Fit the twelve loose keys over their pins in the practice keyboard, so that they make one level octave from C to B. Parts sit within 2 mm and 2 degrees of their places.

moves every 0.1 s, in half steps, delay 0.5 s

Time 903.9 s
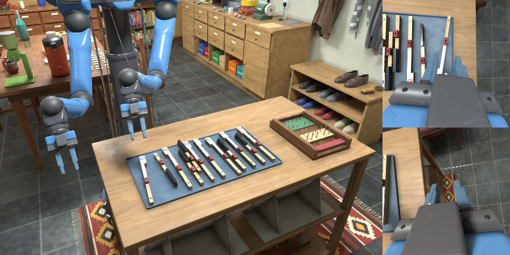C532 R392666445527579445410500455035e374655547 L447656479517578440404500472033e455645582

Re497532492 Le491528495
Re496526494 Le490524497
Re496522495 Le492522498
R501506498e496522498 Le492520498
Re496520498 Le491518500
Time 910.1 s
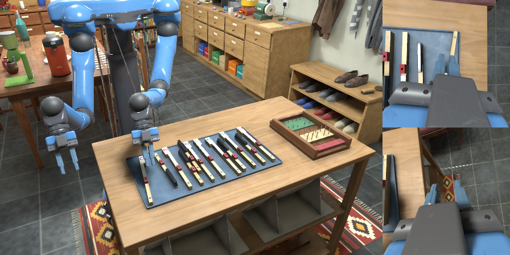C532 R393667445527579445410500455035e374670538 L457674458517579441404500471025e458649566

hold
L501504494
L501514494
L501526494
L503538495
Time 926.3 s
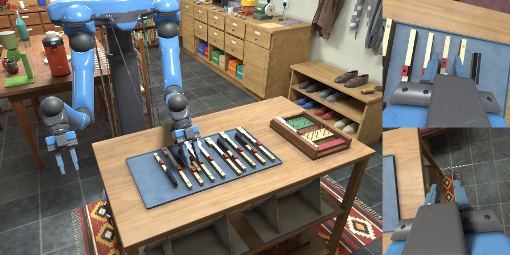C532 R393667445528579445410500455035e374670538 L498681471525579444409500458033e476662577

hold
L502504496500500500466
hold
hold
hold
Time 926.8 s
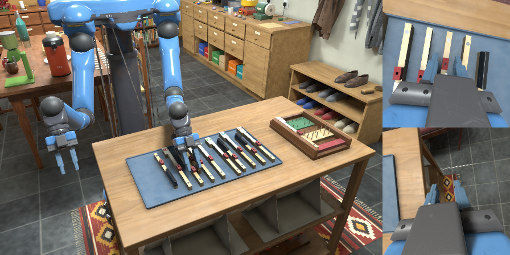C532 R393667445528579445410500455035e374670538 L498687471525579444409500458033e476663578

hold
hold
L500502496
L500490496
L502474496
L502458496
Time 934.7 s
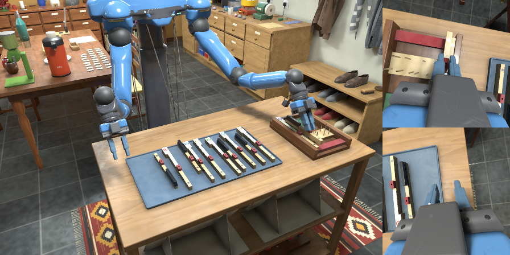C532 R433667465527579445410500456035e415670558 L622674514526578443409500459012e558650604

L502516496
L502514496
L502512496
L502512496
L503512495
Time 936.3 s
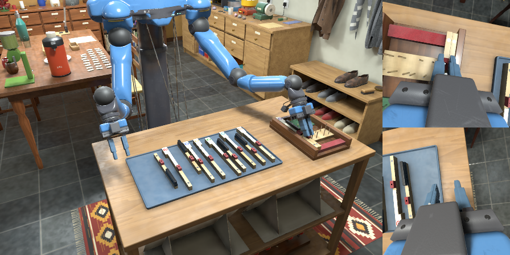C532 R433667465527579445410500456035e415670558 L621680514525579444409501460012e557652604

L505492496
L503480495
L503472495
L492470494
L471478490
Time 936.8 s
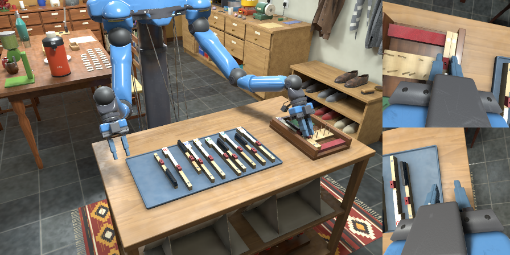C532 R433667465527579445410500456035e415670558 L621680514525579444409501460018e557652604

L445488485500500500516
L422498481
L410504479
L405506479
L405504479
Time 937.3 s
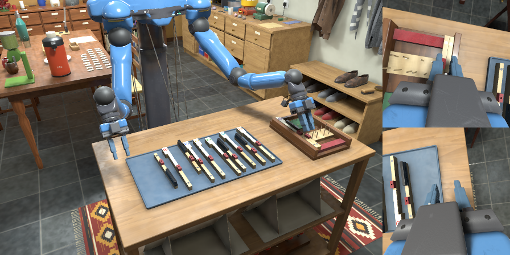C532 R433667465527579445410500456035e415670558 L618672514525579444409501460018e556651603

L406504477
L406504477
L405506479502500501500
L405504479
L405506479
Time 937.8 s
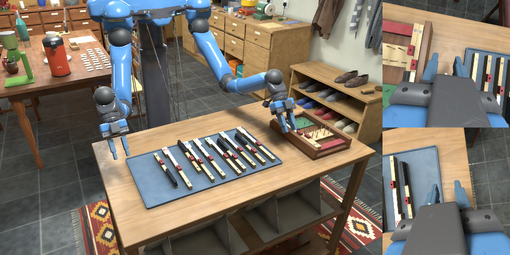C532 R433667465527579445410500456035e415670558 L593671509526579444409501459034e543660602

L405504476
L405504476
L405504479
L405504479
L405508479
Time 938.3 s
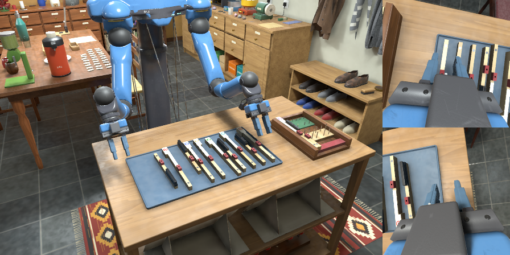C532 R433667465527579445410500456035e415670558 L566671504526579444409501459034e530664601

L405516479
L404526478502500501500
L404534478
L415536481
L438530486
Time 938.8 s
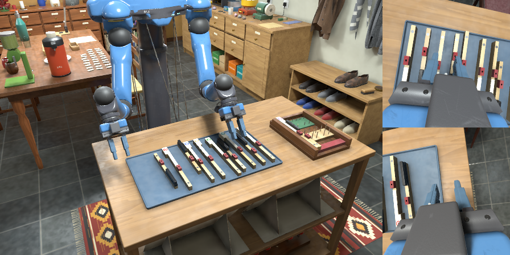C532 R433667465527579445410500456035e415670558 L539672499526579444409501459034e517665599

L461518489
L483508494
L497506496
hold
hold
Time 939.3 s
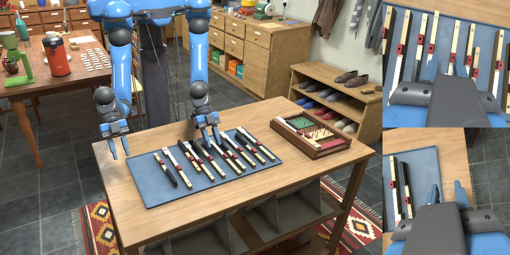C532 R433667465527579445410500456035e415670558 L515679495526580445409501459034e506665598

L502514496
L502526496499500502500
L502538496
L500544496
L500538496
L500526496
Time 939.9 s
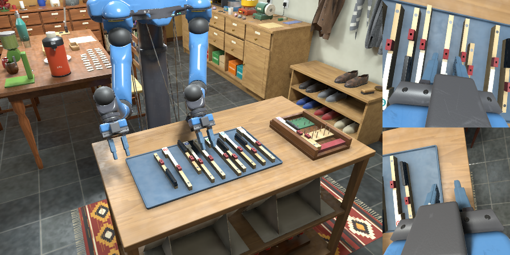C532 R433667465527579445410500456035e415670558 L513680494525579445409501459034e505665598

L502514496
hold
hold
L500504496500498500466
hold
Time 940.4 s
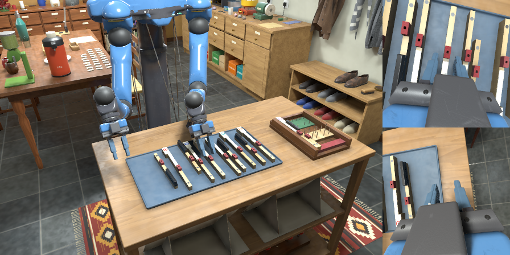C532 R433667465527579445410500456035e415670558 L513689494525579445409500459034e505667600

hold
hold
hold
hold
hold
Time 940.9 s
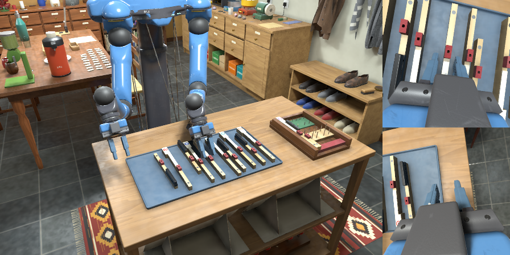C532 R433667465527579445410500456035e415670558 L513690494525579445409500458034e505667601

hold
L501502498
L501490498
L500474496
L500456496
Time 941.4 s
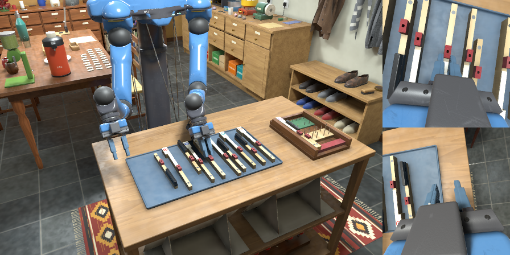C532 R433667465527579445410500456035e415670558 L513690494525579445409500458013e505667601

L504446497
L525442504
L549444514
L574456522
L592472527
L599488530500502500500
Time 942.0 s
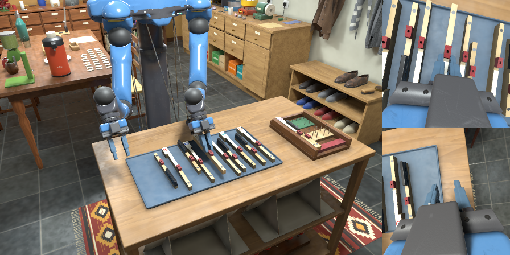C532 R433667465527579445410500456035e415670558 L514680494525579445409500458013e505665598

L599498530
L599502530
L598504532
L598504532
L601504531
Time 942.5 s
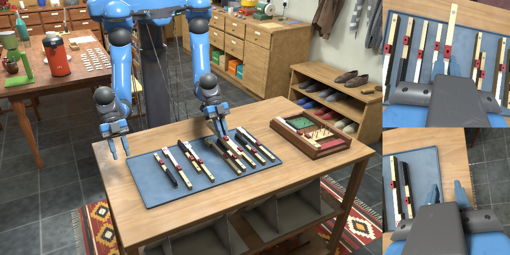C532 R433667465527579445410500455035e415670558 L534669501525579444409499459013e515666599

L601504531
L599502530
L599502530
L599502530
L599502530
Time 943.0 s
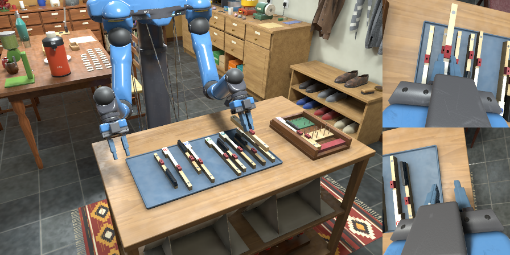C532 R433667465527579445410500455035e415670558 L562669511524579444409500459013e528668604

L600504533
L600504533
L599502530
L599506530
L601508531
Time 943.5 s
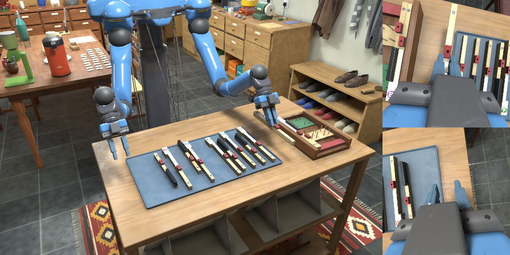C532 R433667465527579445410500455035e415670558 L589669520524579444409499459013e541666608

L600512533
L596514531
L578512524
L553510516
L527506505
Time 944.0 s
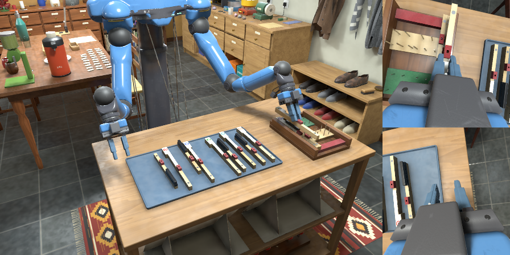C532 R433667465527579445410500455035e415670558 L616670530524580445409499459013e555661612

hold
hold
hold
L504504497500502500500
L504508497
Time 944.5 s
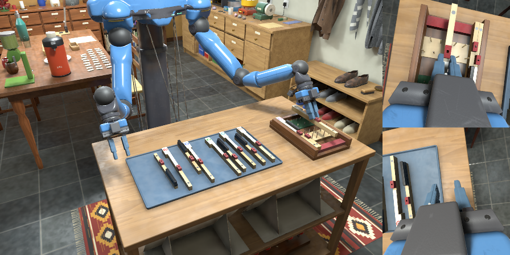C532 R433667465527579445410500455035e415670558 L634672536524579444409499459013e564655615

L504512497501500498500
L504512497
L502510496
L501512498
L501514498
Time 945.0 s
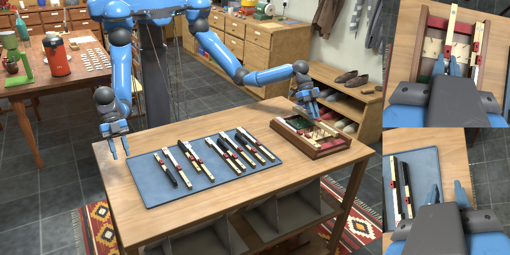C532 R433667465527579445410500456035e415670558 L634672536524579444408500460013e564655615

L504514497
L503516499
L503516499
L503516499
L503514499
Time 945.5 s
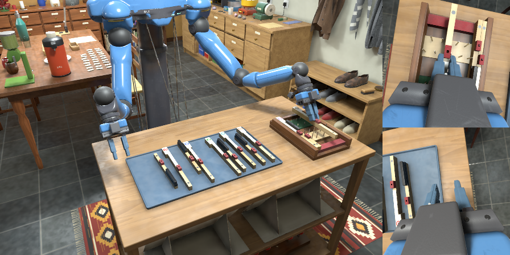C532 R433667465527579445410500456035e415670558 L634674536525579444408501460013e563656615

L501514498
L501516498
L504516497
L504516497
L503512499
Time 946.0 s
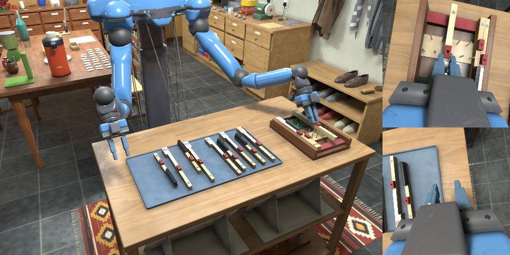C532 R433667465527579445410500456035e415670558 L634678536525579444408501460013e562657616

L501512498
L501514498
hold
L503508499
hold
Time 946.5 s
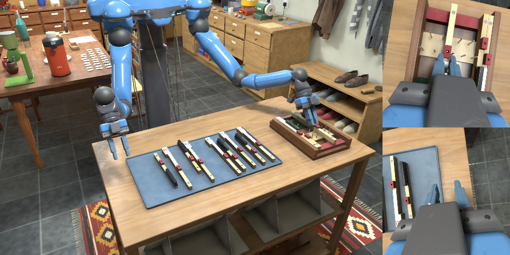C532 R433667465527579445410500456035e415670558 L634681536525579444408501460013e562658616

hold
hold
L502506496500500500510
L502506496500500500506
hold
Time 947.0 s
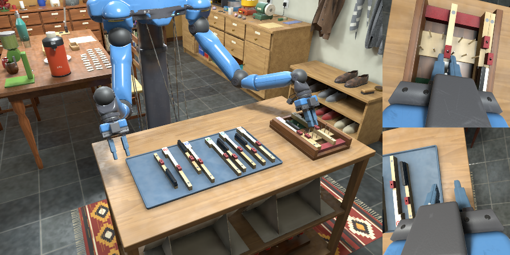C532 R433667465527579445410500456035e415670558 L634682536525579444408501460013e562658616

hold
hold
L504504497
L504498497
L504490497
L502480496
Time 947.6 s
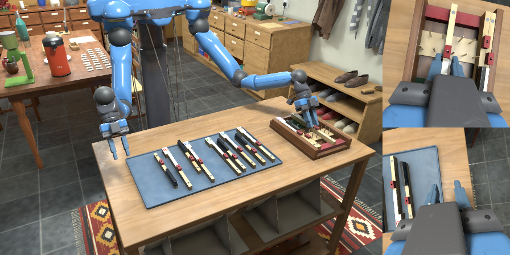C532 R433667465527579445410500455035e415670558 L634682536525579444408501460018e562658616

L502470496
L491470491
L470478480
L446490466500500500515
L424498455
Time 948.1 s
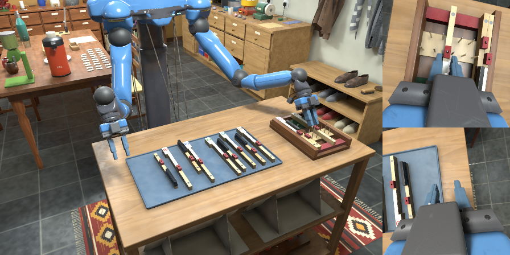C532 R433667465527579445410500456035e415670558 L634679537525579444408501460019e562658616

L413504451
L409504449
L409504449
L409504449499500502500
L409506449
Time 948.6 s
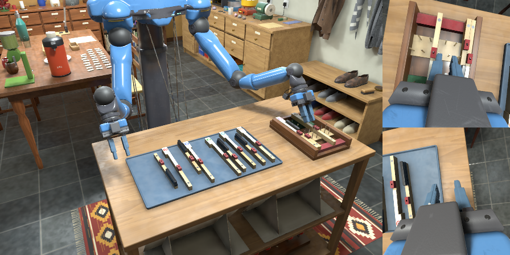C532 R433667465527579445410500456035e415670558 L622674530525579444408501460020e557660613

L410504447
L409506449
L409510449
L411514450
L411518450
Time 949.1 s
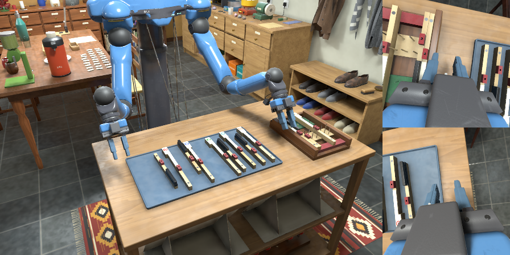C532 R433667465527579445410500456035e415670558 L596674517525579444409500460034e544664608

L420518455
L441514465
L466510478
hold
L500504496
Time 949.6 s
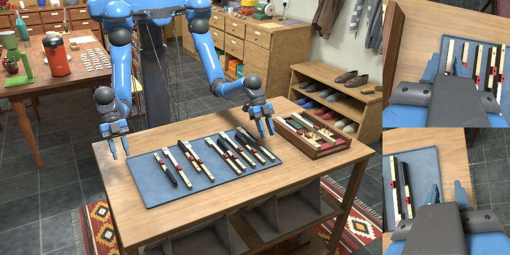C532 R433667465527579445410500456035e415670558 L570676504525579444409500460034e531665602

hold
hold
L502514496500498500500
L502526496
L502538496
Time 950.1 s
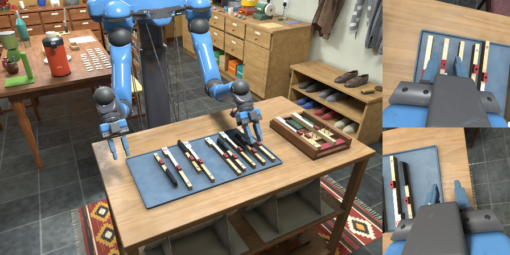C532 R433667465527579445410500456035e415670558 L562677499525579444409500460034e527664600

L501544498
L501538498499498502500
L502526496
L502516496500500500500
hold
hold
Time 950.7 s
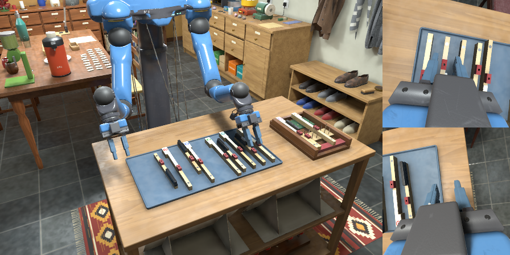C532 R433667465527579445410500456035e415670558 L562682499525579444409500459034e527665601

L502504496500500500466
hold
hold
hold
hold
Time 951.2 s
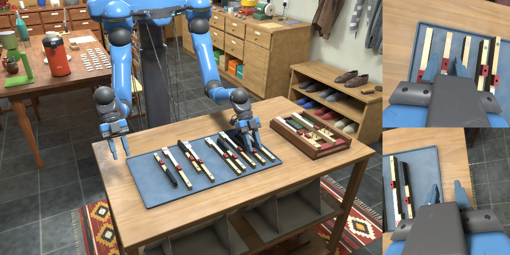C532 R433667465527579445410500456035e415670558 L562687500525579444409499458034e526667603

hold
L502502496
L500490496
L500474496
L502458496
L505446498
L523440503
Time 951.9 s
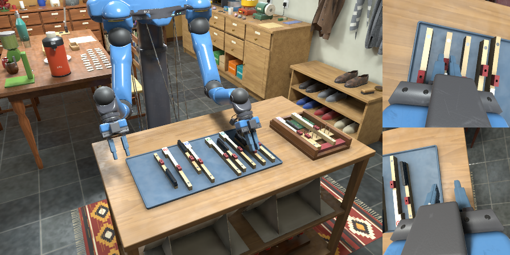C532 R433667465527579445410500456035e415670558 L562687500525579444409500458012e526667603

L545444509
L570458518
L586472521
L594486523
L594498523
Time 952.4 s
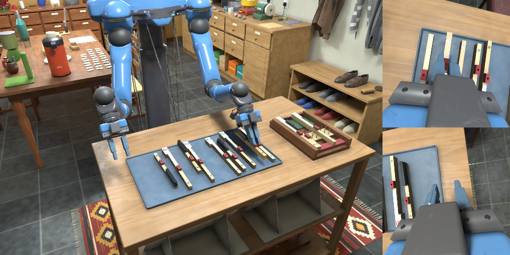C532 R433667465527579445410500456035e415670558 L562676500525579444409500458012e528664600

L594504523
L593502525
L593504525
L592504522
L592502522500502500500
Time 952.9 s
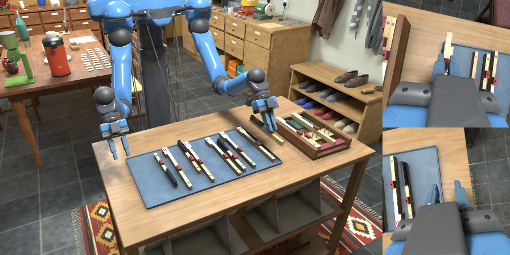C532 R433667465527579445410500455035e415670558 L584666506525579444409499458012e540659600

L593502525
L593506525
L594510523
L595512521
L592514522
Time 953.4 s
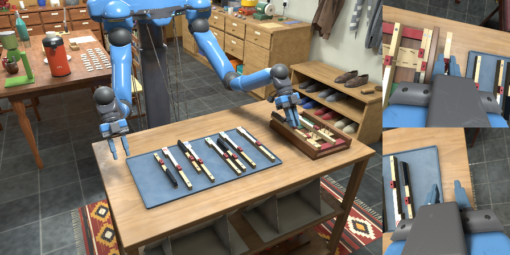C532 R433667465527579445410500456035e415670558 L609667514525579444409499459012e553653603

L575514516
L554510509
L527506500
L511504497
hold
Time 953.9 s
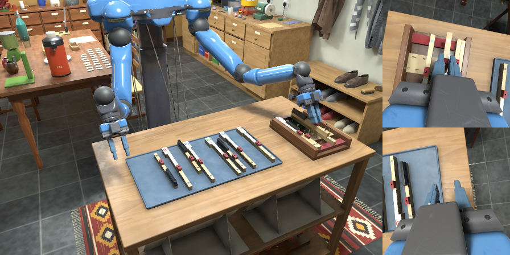C532 R433667465527579445410500456035e415670558 L634668521524579444409499459012e567642606

hold
hold
L505510496501502498500
L505514496
L505512494501500498500
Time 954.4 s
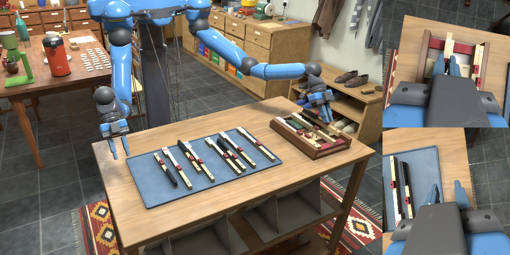C532 R433667465527579445410500456035e415670558 L643669524525579444409499459012e571638606

L507510495
L507512495
L507514495
L505514494
L505514494
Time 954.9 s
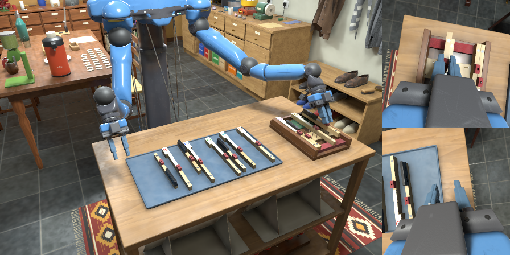C532 R433667465527579445410500456035e415670558 L643671524525579444408501460012e570638606

L505514494
L505514494
L505516496
L503516495
L503516495
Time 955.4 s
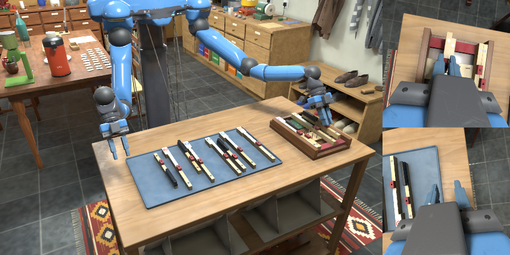C532 R433667465527579445410500456035e415670558 L643673524526579444409501460012e570639607

L503516495
L504516493
L505514494
L505514494
L505514494
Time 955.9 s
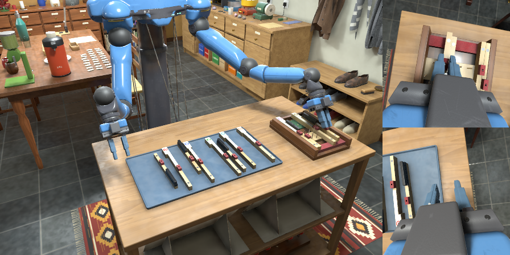C532 R433667465527579445410500456035e415670558 L643676524526579444409501460012e570640607

L505512494
hold
L505506496
hold
hold
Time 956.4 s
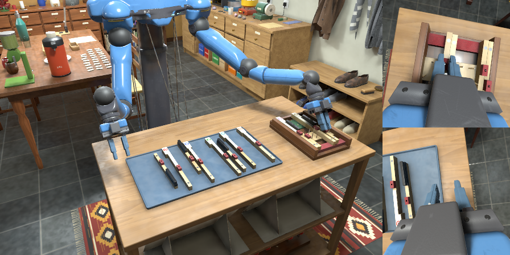C532 R433667465527579445410500456035e415670558 L643679524526579444409501460012e570640607

L505504494500500500510
L505504494500500500506
hold
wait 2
L505498494
L505488494
